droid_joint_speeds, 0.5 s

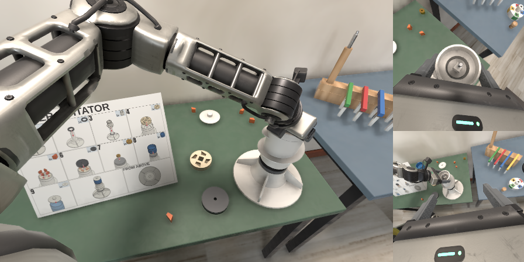R joints 49 62 2 116 -85 96 2, 421 -292 490, 59 49 -65, 64 -77 0, 110. L joints 96 13 -111 93 -129 50 75, 547 -48 231, 61 -29 -74, -43 -90 0, 88. Torso joints 406. Base. Head 23 45. Camera 115 32 582, 65 28 -71, 40 -92 0

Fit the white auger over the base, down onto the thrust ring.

[0.00, 0.00, 0.00, 0.00, 0.00, 0.00, 0.00, 0.00, -0.06, -0.01, -0.02, -0.03, -0.07, -0.02, 0.03, 0.25, 0.000, 0.000, 0.000, 0.000, 0.00, 0.00]
